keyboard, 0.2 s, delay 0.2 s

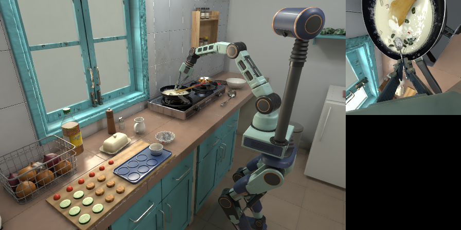R 33 526 1628, -45 89 -5, 89 44 -13, 6. Base. Camera 750, 0 42 91, 100 0 0

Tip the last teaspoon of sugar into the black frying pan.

> d3 w4 k5 e6 j8 x6
